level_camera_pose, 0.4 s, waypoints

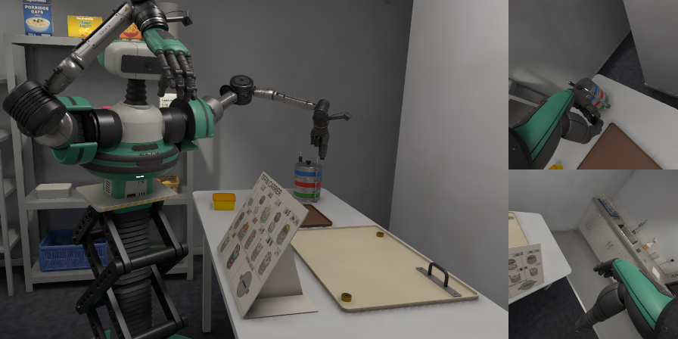R -168 37 914, 0 100 0, 68 0 -73, 96, tips 15 -12 123, 21 106 124, 4 106 125, -13 107 122, -28 104 102. L 299 303 1747, 1 100 0, -15 0 -99, 8, tips 16 -35 124, 23 -59 126, 5 -57 125, -11 -43 56, -22 -42 51. Base. Camera 1312, 1 21 98, 100 -3 0
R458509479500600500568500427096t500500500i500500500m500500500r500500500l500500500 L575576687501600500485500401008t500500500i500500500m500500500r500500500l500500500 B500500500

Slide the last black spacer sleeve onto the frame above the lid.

L575573725500600500506500400000t500481493i498512496m500507497l501501501
